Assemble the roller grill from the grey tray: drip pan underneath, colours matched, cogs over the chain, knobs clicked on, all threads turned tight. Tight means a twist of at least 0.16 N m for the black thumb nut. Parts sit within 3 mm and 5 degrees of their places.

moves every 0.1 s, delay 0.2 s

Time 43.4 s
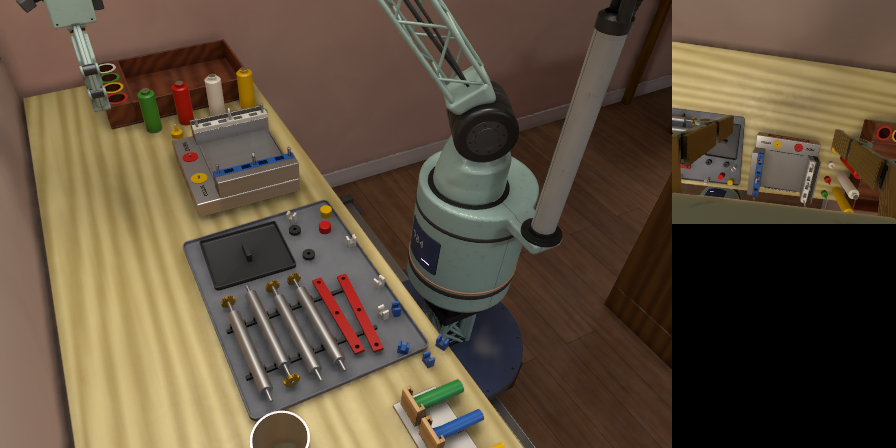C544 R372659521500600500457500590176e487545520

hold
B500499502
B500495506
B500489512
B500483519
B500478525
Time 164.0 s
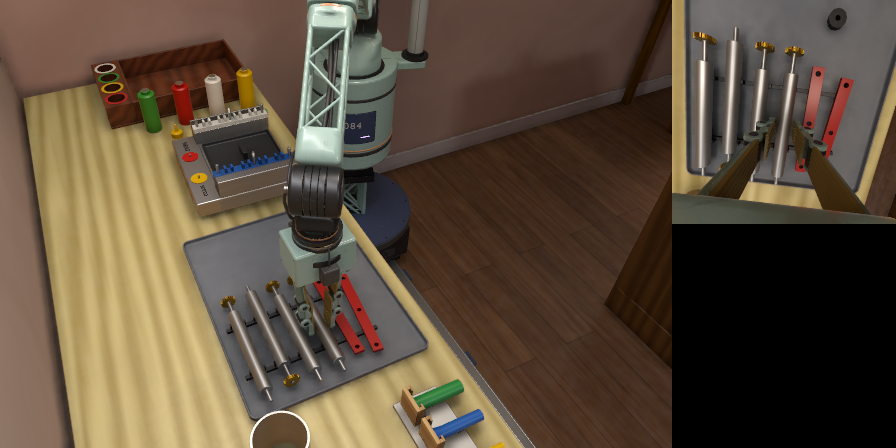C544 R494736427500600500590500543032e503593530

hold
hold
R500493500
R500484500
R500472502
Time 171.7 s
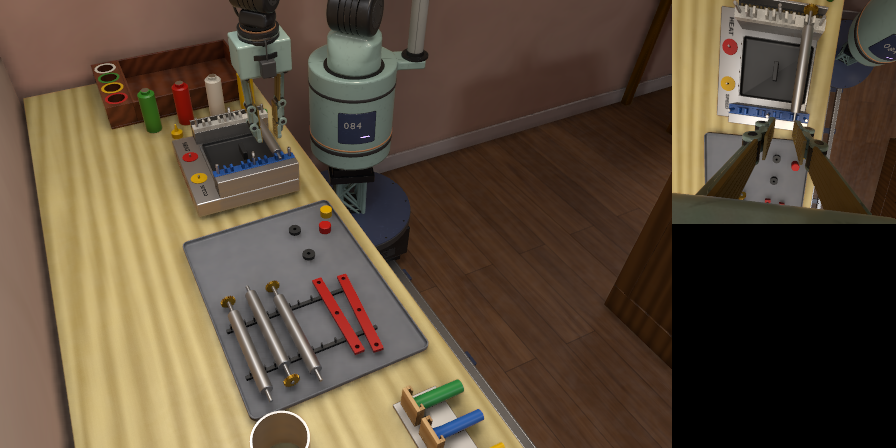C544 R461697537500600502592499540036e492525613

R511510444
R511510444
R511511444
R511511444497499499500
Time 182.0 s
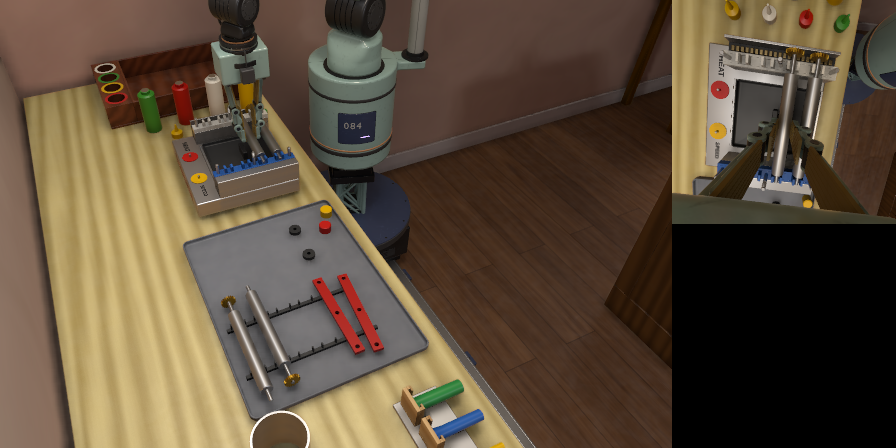C544 R444715566500600501592500540025e478528614

R500500500
hold
hold
hold
hold
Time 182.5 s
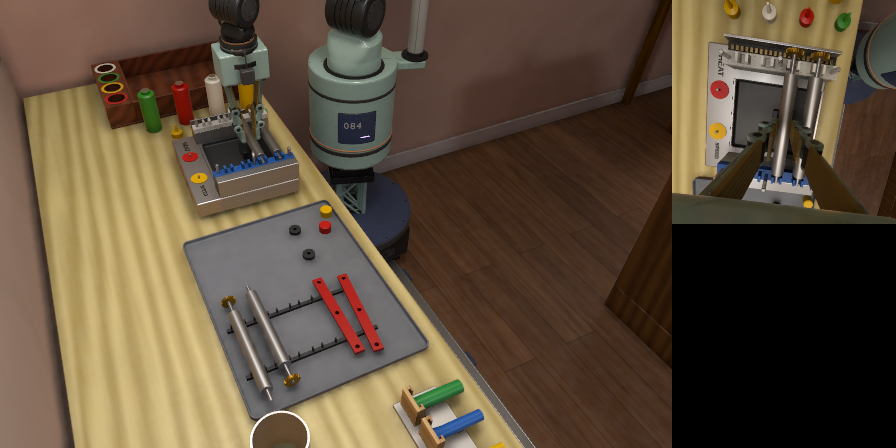C544 R444715565500600501592500540025e477528613

hold
R500500500500500500510
R500500500500500500507
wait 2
R500498500
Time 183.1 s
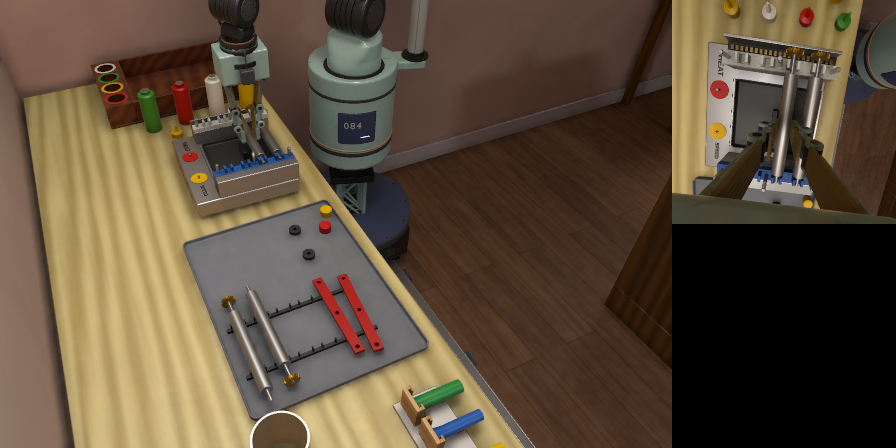C544 R444715565500600501592500540029e477528613

R500491500
R500482500
R500470497
R501462490500500500504
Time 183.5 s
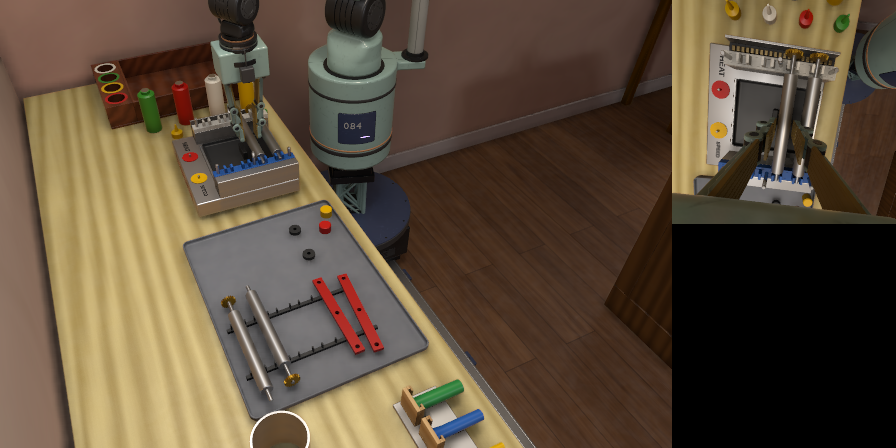C544 R444713566500600501592500540032e478527615

R503461477
R504468462
R505483450
R506497445
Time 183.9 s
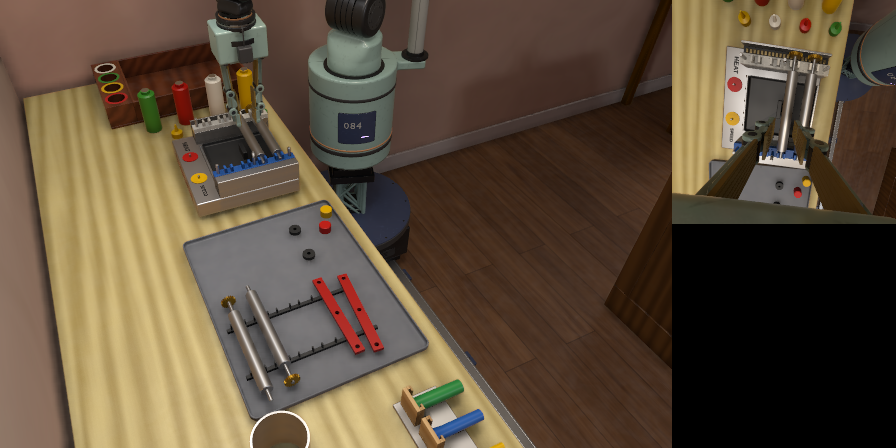C544 R445697559499600500592501540036e486523623

R506507442
R507509442499499499500
R507510442
R507511443
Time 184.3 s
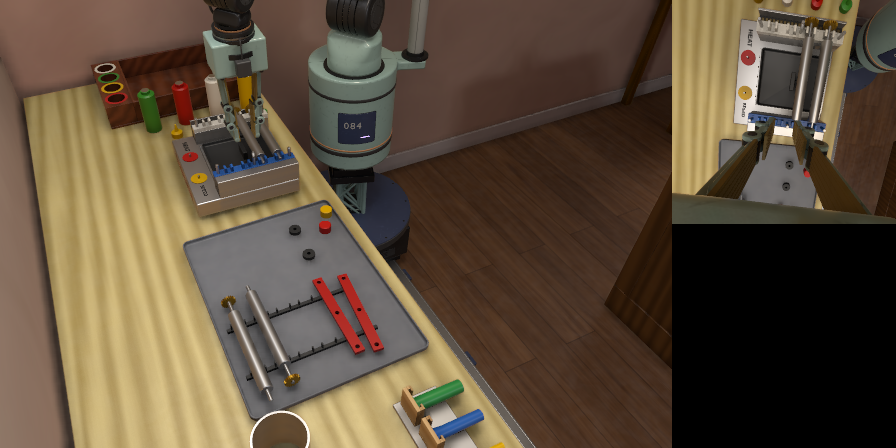C544 R447696536499600503591500540036e486527611

R507511442
R507511442
R506510443
R506510443497499500500
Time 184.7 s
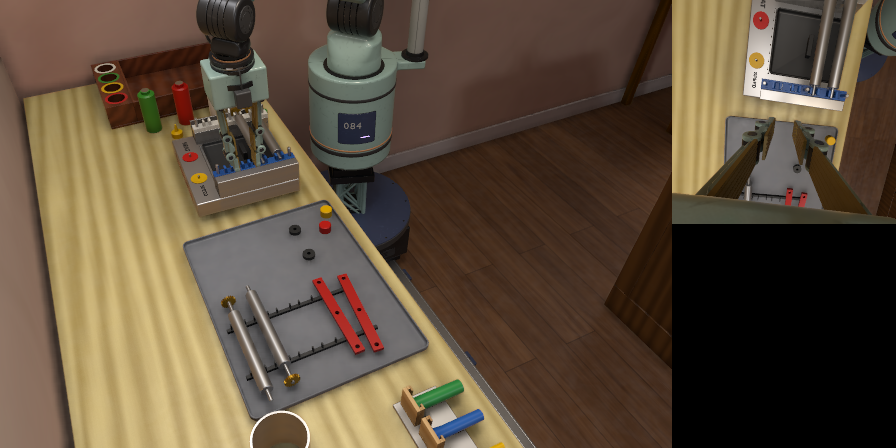C544 R450700512500600503591499541036e484536593

R506510442
R507511442
R507511442
R507511442
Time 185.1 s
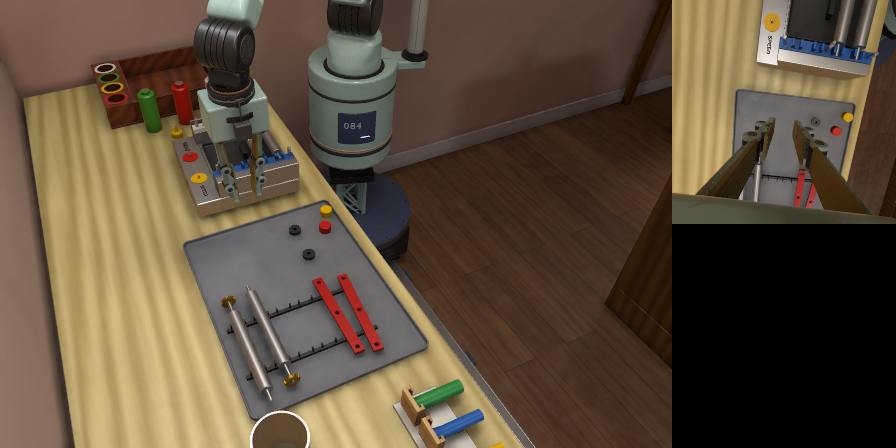C544 R452703488500600503591499542036e483546577

R506511442
R506511442
R507511442497499500500
R507511442
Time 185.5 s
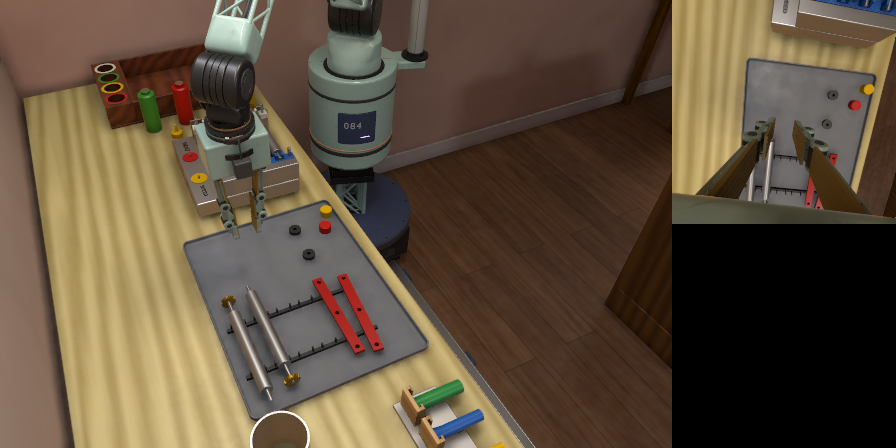C544 R454707464500600503591499542036e483559561

R507511443
R507512442
R506513442
R506516444
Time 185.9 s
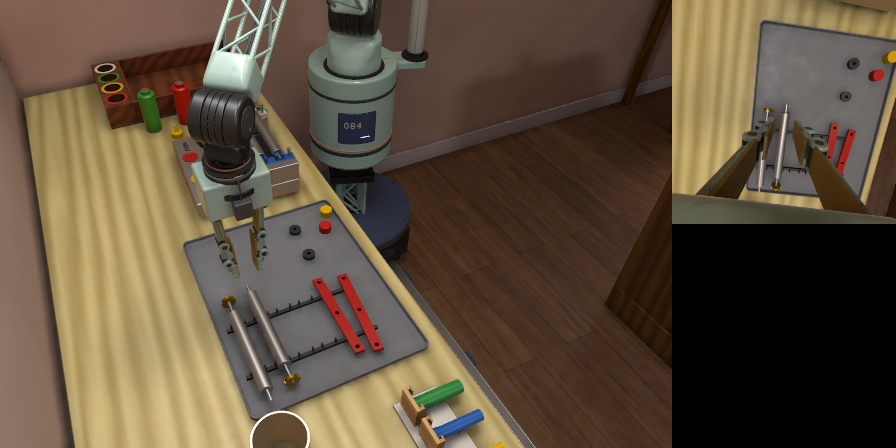C544 R457711440500600503591499543036e483576545

R506521450
R505526458497499500500
R503528471
R502527483
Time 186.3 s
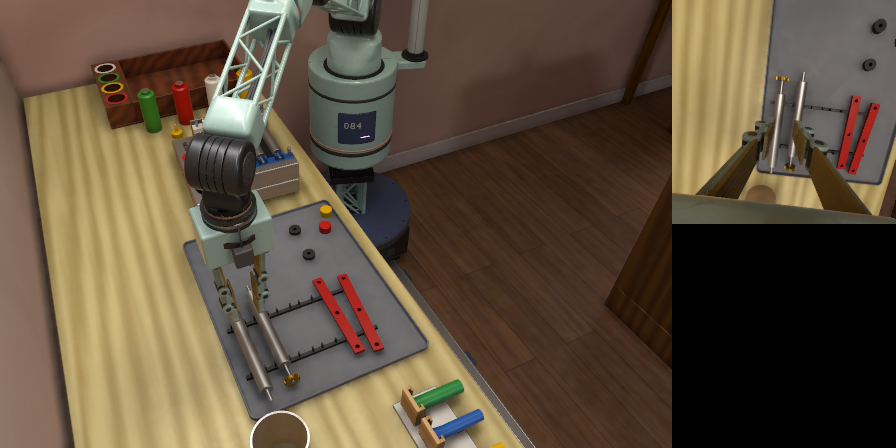C544 R459717419500600503590499543036e484599529

R501520492
R501514497
R500506499
hold
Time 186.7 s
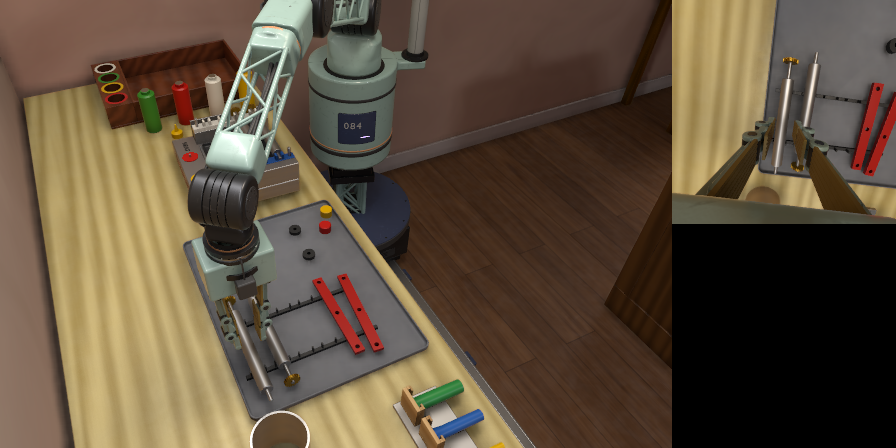C544 R460727412500600501590499543036e484613523

hold
hold
hold
hold
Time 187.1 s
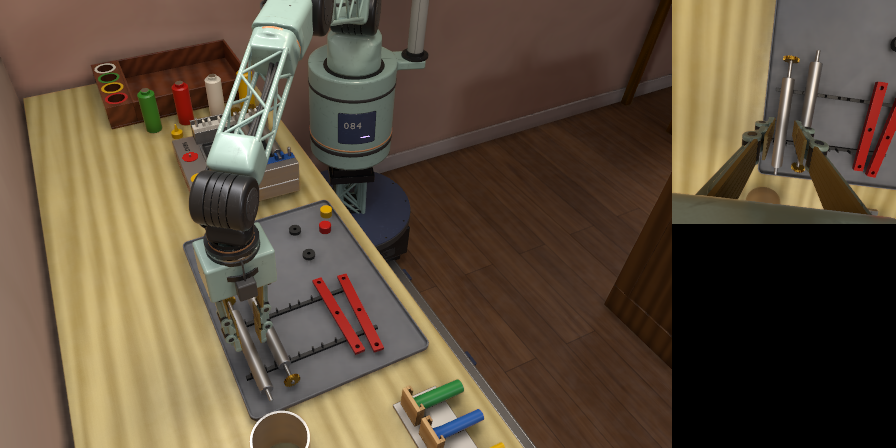C544 R460728412500600500590500543036e484612523

hold
R500505499500500500504
R500510498
R500515497
R499516497
R499514499
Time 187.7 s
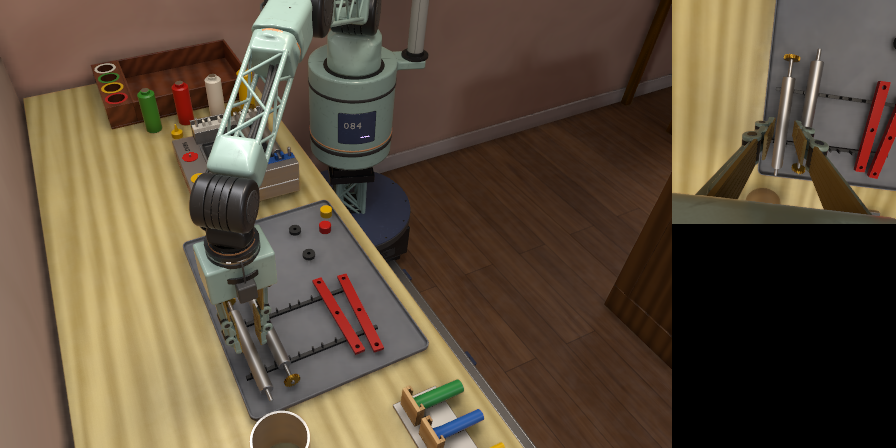C544 R460730412500600500590500543040e484613523

R500511500
hold
hold
hold
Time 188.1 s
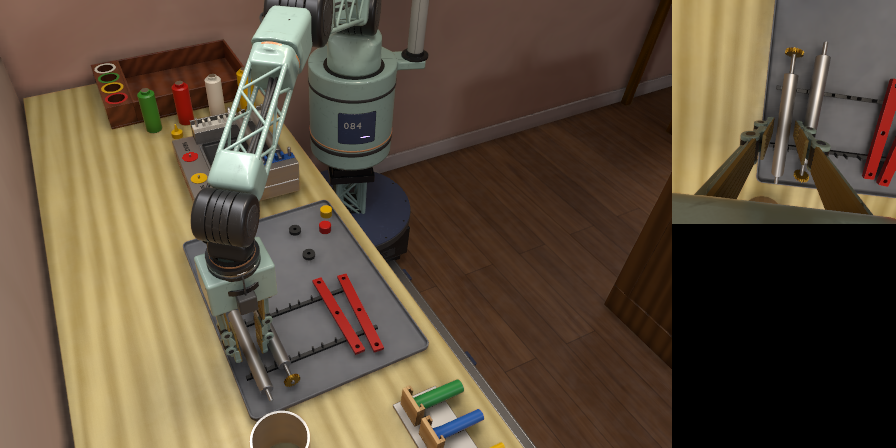C544 R460736411500600500590500543040e483617521

R500500500500500500474
hold
hold
hold
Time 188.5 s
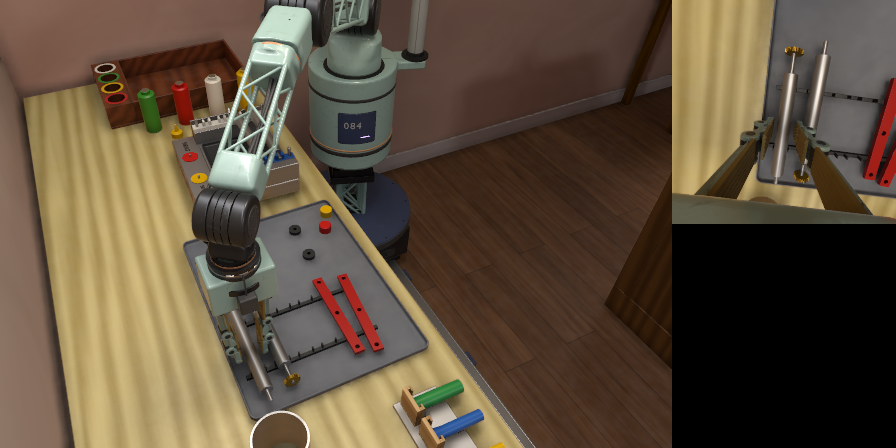C544 R460736411500600500590500543040e484617521

hold
hold
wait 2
R500493500
R500484500
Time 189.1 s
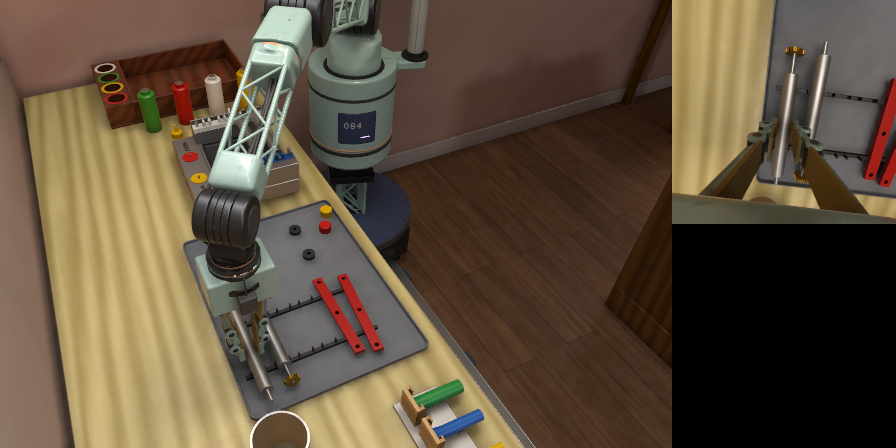C544 R460736411500600500590500543025e484617521

R499471502
R499463505
R497456514
R494454524
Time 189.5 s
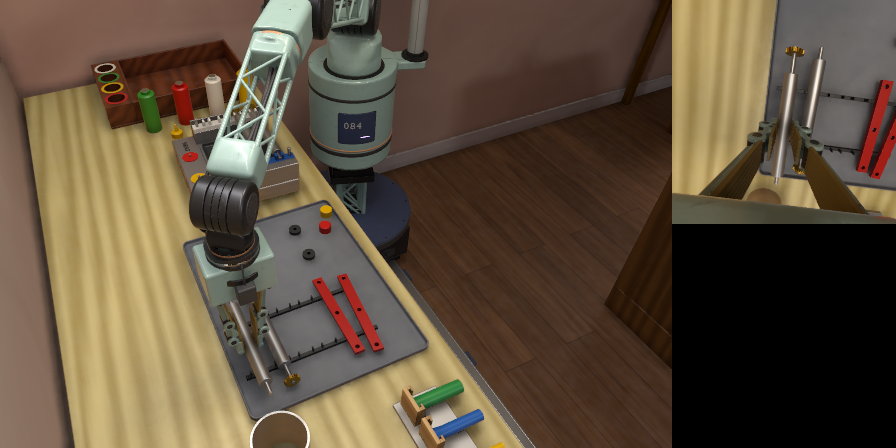C544 R460728412500600500590500543025e484613523

R490461536
R488472545
R488482551
R487487553502501500500
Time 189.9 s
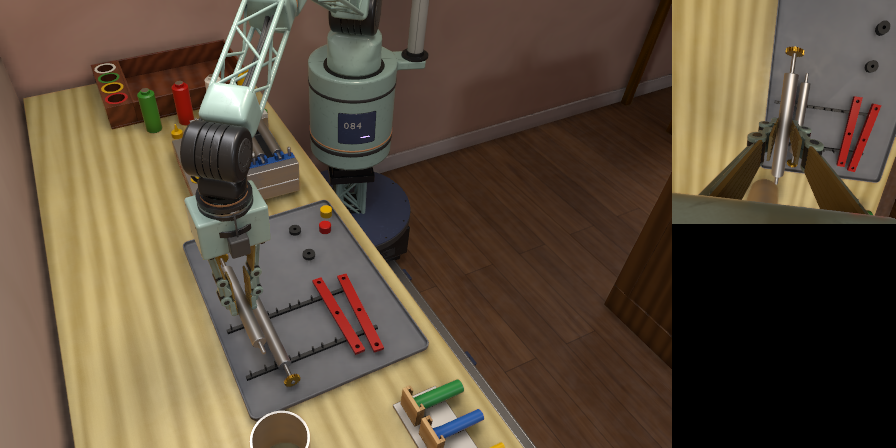C544 R457711423500600499590501543025e483595532

R486490553
R487491553
R487491554
R486490554
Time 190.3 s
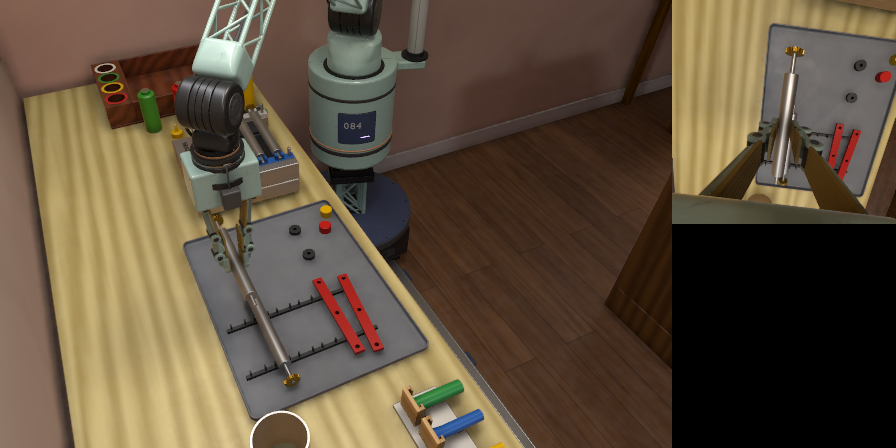C544 R451706446500600498591501543025e481573548

R486490553
R486491553502501500500
R487491553
R487491553
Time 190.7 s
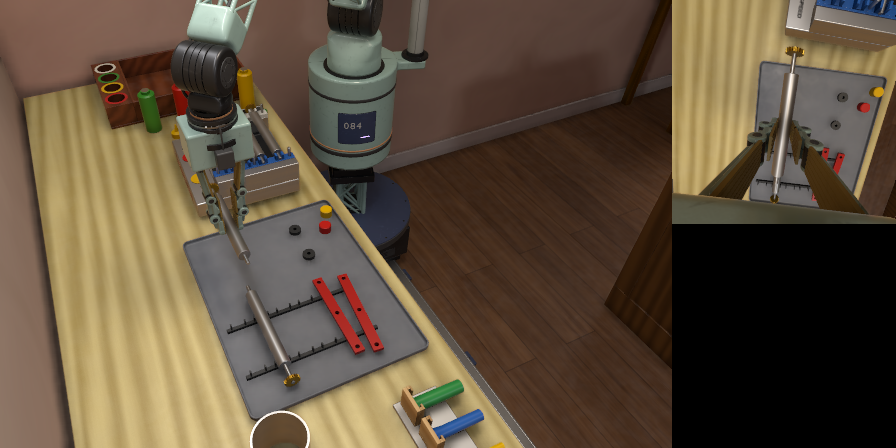C544 R446702468500600498591501542025e479558563

R486491553
R486491553503501499500
R486490553
R486491553
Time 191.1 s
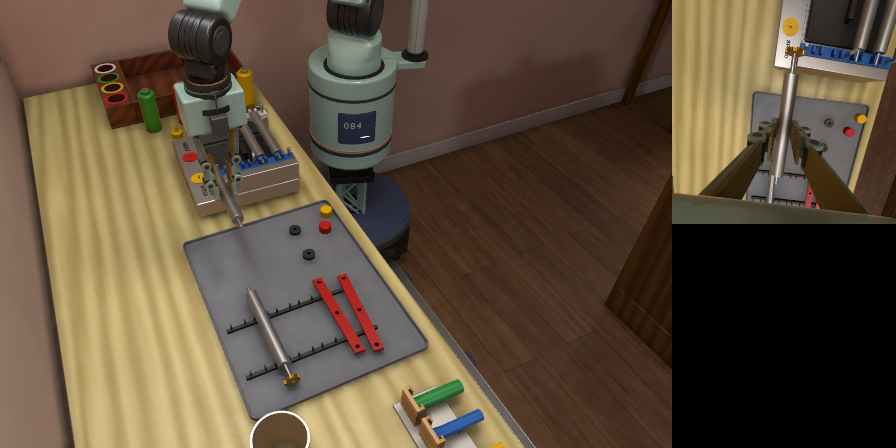C544 R440699491500600498591501542025e478546579

R486491553
R486491553
R486491554
R486491553503501501500
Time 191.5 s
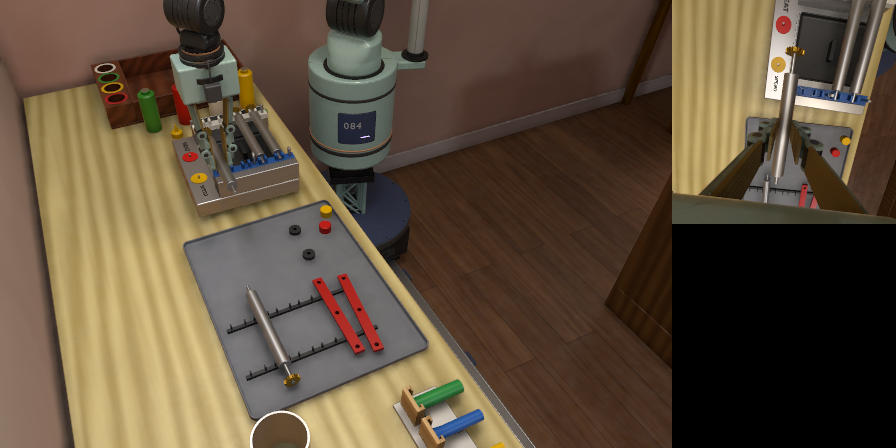C544 R435695514501600498591500541025e477537595

R486491552
R486493552
R485502552502500500500
R486512548
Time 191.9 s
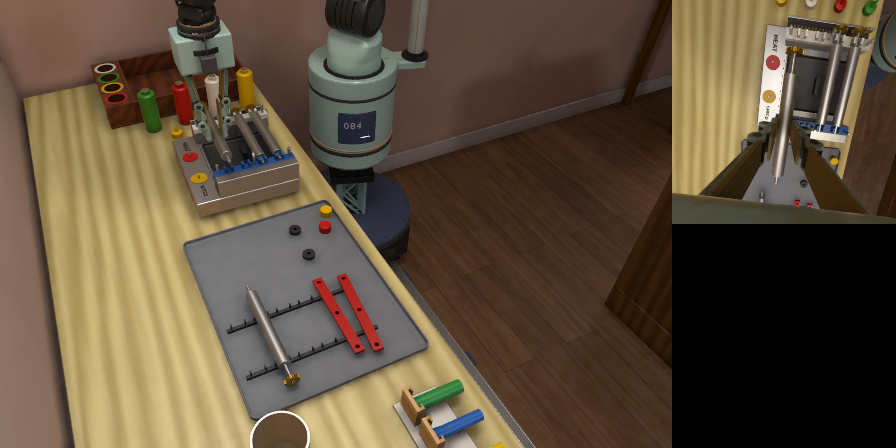C544 R429692537500600498592501540025e478529610

R489526536
R494535524
R496536511
R498529504
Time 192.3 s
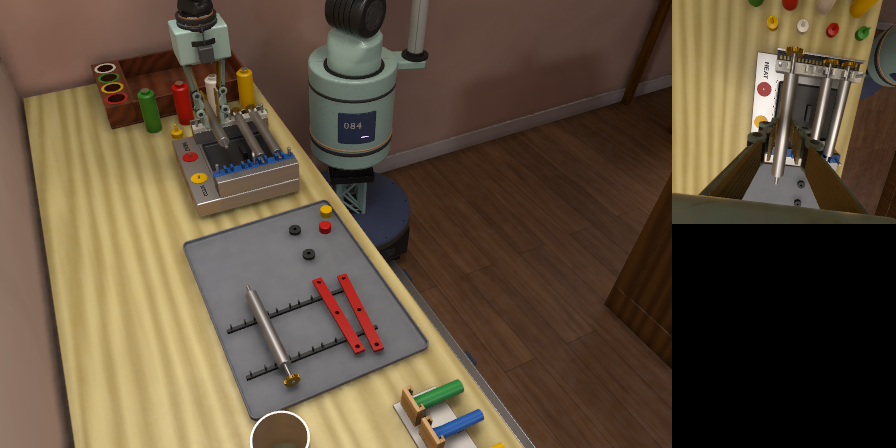C544 R424699555501600498592500540025e475527619

R499520501
R500513500
R500505500
hold
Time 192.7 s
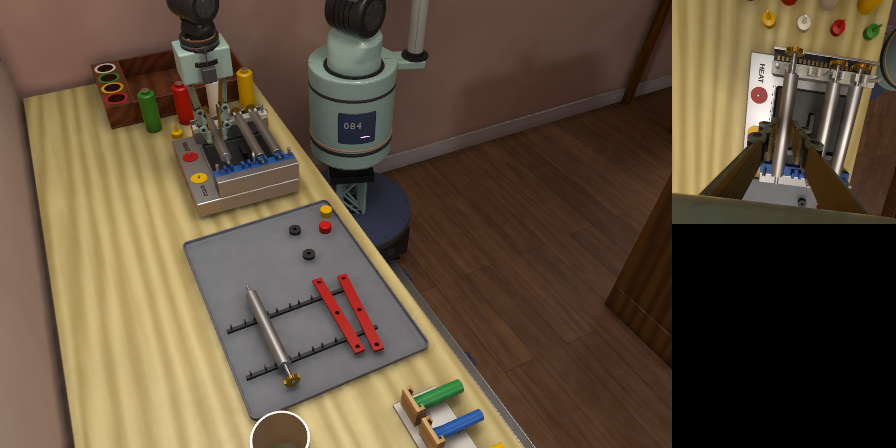C544 R424710557500600500592500540025e469531612

hold
hold
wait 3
R500500500
R500501499
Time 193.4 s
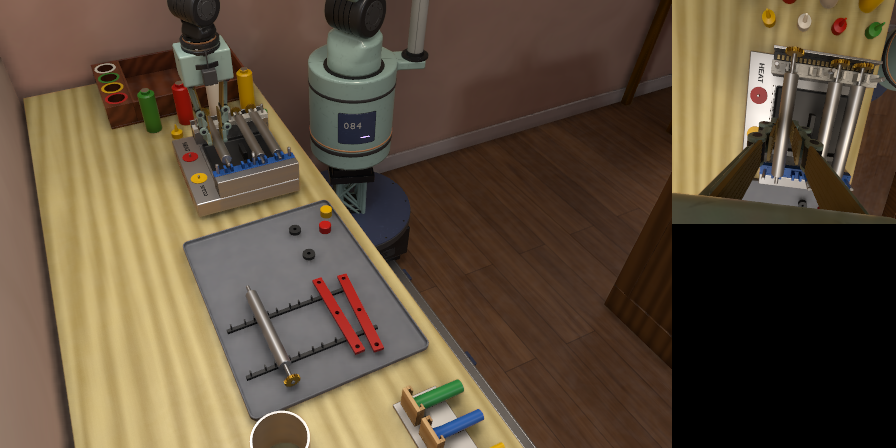C544 R424711557500600500592500540025e468532611

R500502499
R500503499
R500504500
R500505500
R500505500
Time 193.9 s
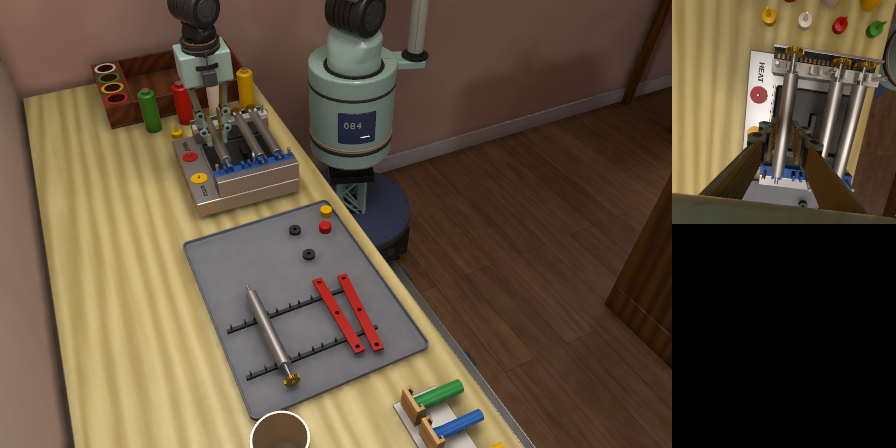C544 R424712557500600500592500540025e468532611

R500504500
R500504500
R500504500
R500503500
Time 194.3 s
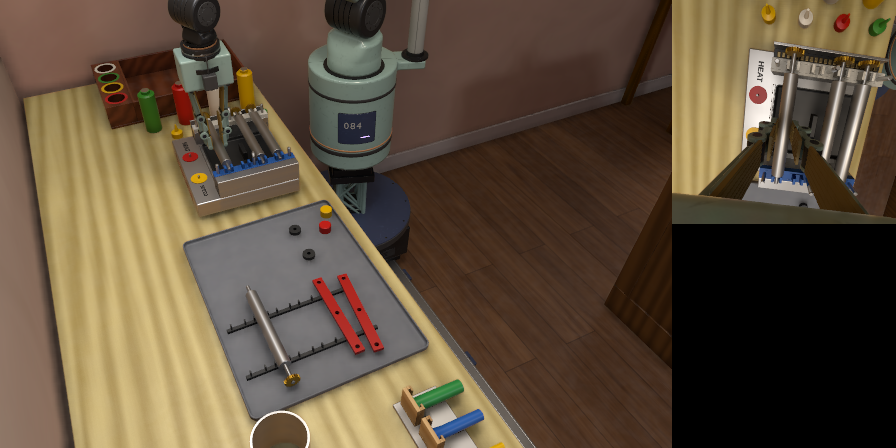C544 R424714557500600500592500540025e466533609

R500501500
hold
hold
R500501500500500500510
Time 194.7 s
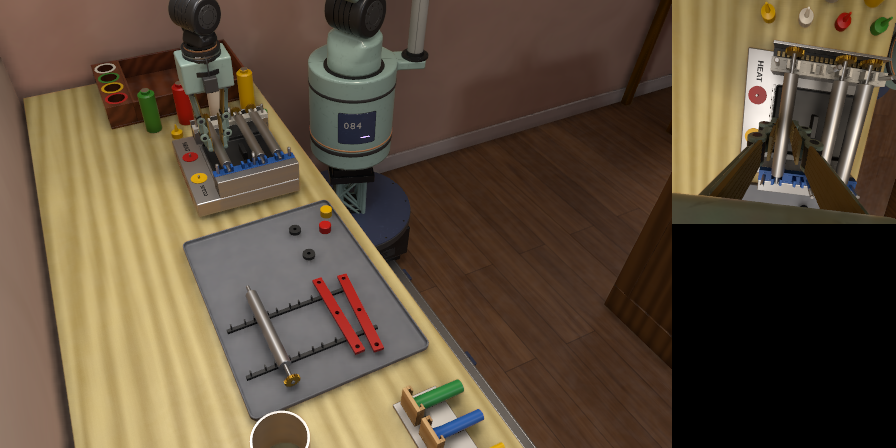C544 R424716557500600500592500540025e466534608

R500501500500500500507
hold
hold
R500496501
R500489501
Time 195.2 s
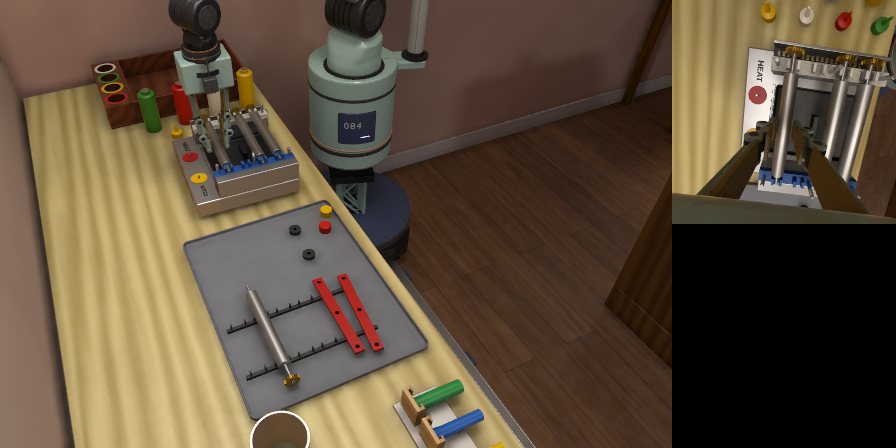C544 R424716557500600500592500540032e466534608

R501478499
R501468497
R504461489
R508460477
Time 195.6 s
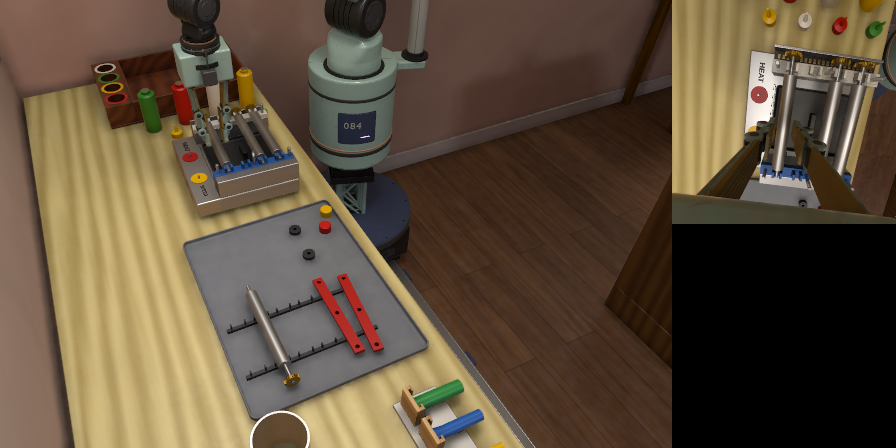C544 R424710557500600500592500540032e468532611

R512470462501500499508
R515486453
R517501447
R519508446
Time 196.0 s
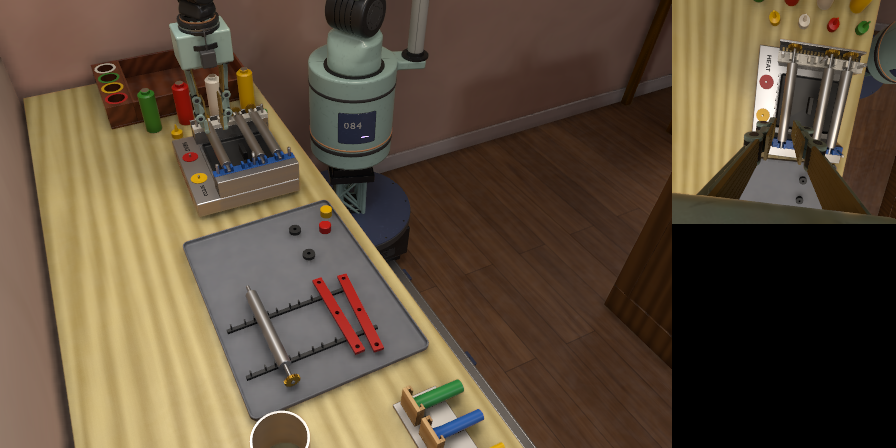C544 R427695545500600500592500540037e476528615

R519511445498499500500
R518512446
R518511446
R518511446
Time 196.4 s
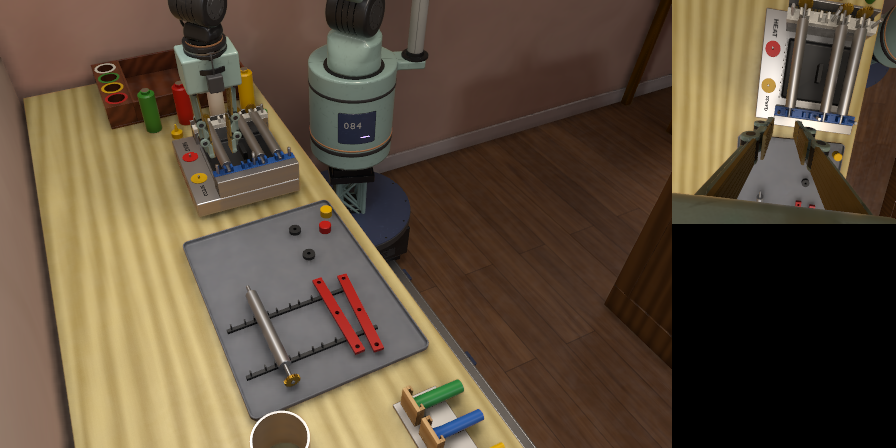C544 R435697523500600502591500540040e477534601

R519511446
R518512446498499499500
R518512446
R518512446
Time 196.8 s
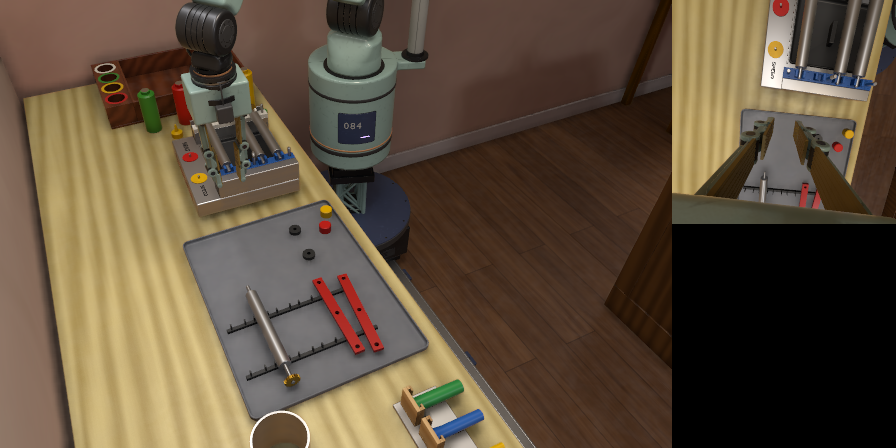C544 R442701500500600502591500541040e479542585

R519511446
R519512446
R518512446498499500500
R518512446
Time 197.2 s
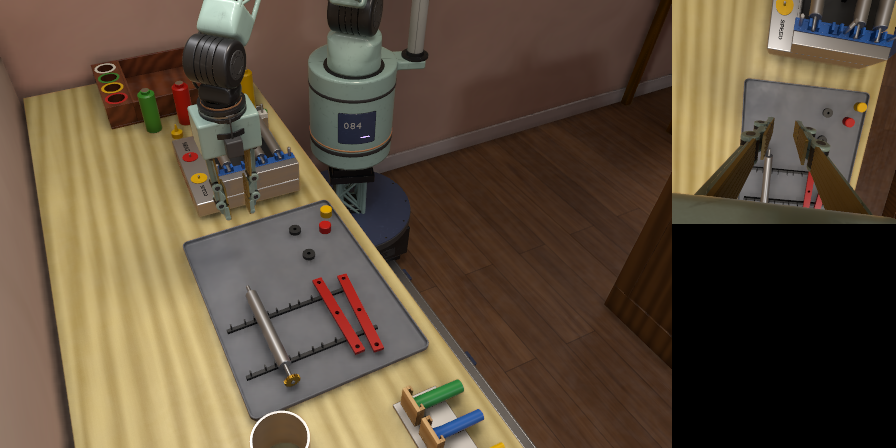C544 R450705478500600502591499541040e481552570

R518512446
R519512446
R518513446
R518515446
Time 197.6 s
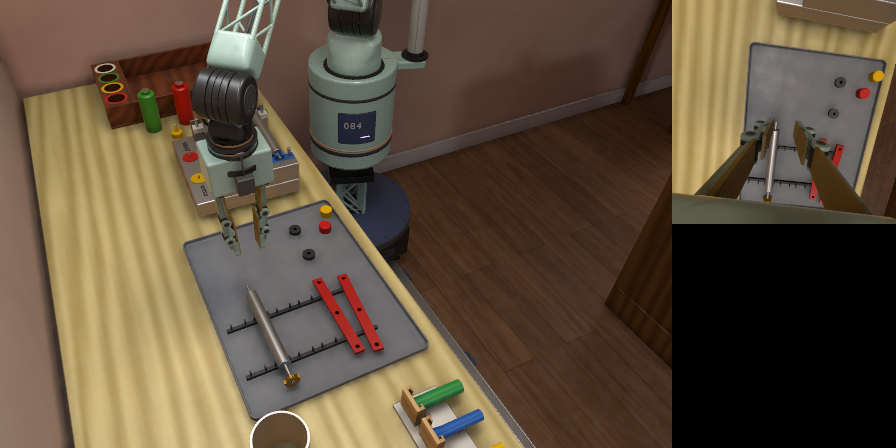C544 R457710455500600502591499542040e484565554

R517519450497499500500
R516523456
R512527466
R507529477
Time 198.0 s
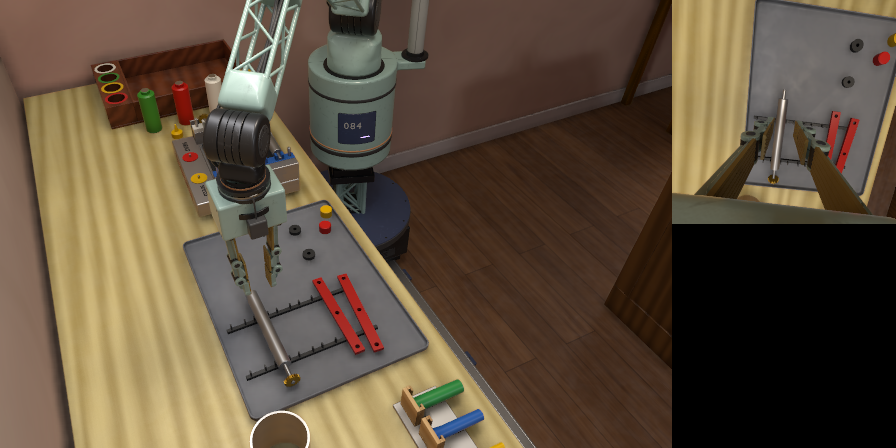C544 R464716434500600502590499543040e487582540

R504525487
R502518495
R501510499
R500505500
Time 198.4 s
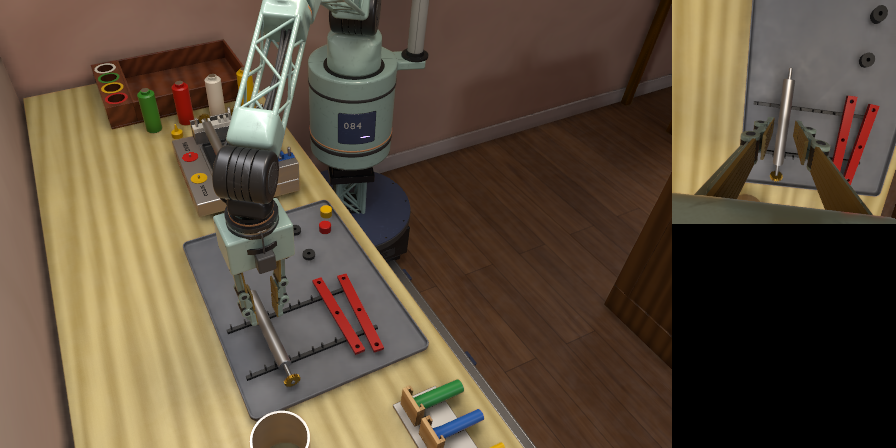C544 R467726425500600501590499543040e488595531

R500502500
hold
hold
hold
